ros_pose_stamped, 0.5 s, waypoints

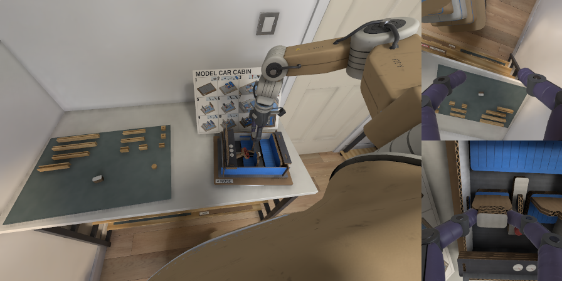R 369 -431 118, 0 -1 -100, -85 53 0, 29, tips 0 -23 146, 0 23 147. L 179 297 503, 0 1 -100, 4 100 1, 60, tips 0 39 146, 0 -38 146. Base. Head -31 52. Camera 79 -40 651, 53 -32 -78, -52 -85 0
right_pose: {position: {x: 0.3688, y: -0.4312, z: 0.1182}, orientation: {x: 0.487, y: -0.873, z: 0.002, w: 0.002}}
right_gripper: {position: 0.0289}
right_thumb: {thumb_x: 0.0000, thumb_y: -0.0227, thumb_z: 0.1459}
right_index: {index_x: 0.0000, index_y: 0.0228, index_z: 0.1467}
left_pose: {position: {x: 0.1793, y: 0.2971, z: 0.5032}, orientation: {x: 0.021, y: 1.000, z: 0.003, w: 0.001}}
left_gripper: {position: 0.0597}
left_thumb: {thumb_x: 0.0000, thumb_y: 0.0386, thumb_z: 0.1458}
left_index: {index_x: 0.0000, index_y: -0.0378, index_z: 0.1464}
base: {forward: 0.0000, left: 0.0000, turn_left: 0.000}
head: {pan: -0.549, tilt: 0.900}

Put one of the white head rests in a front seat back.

right_pose: {position: {x: 0.3688, y: -0.4319, z: 0.1178}, orientation: {x: 0.487, y: -0.873, z: 0.002, w: 0.002}}
right_gripper: {position: 0.0433}
right_thumb: {thumb_x: 0.0000, thumb_y: -0.0318, thumb_z: 0.1462}
right_index: {index_x: 0.0000, index_y: 0.0321, index_z: 0.1469}
left_pose: {position: {x: 0.1796, y: 0.2967, z: 0.5033}, orientation: {x: 0.021, y: 1.000, z: 0.003, w: 0.001}}
left_gripper: {position: 0.0602}
left_thumb: {thumb_x: 0.0000, thumb_y: 0.0388, thumb_z: 0.1459}
left_index: {index_x: 0.0000, index_y: -0.0381, index_z: 0.1464}
base: {forward: -0.0002, left: -0.0001, turn_left: 0.000}
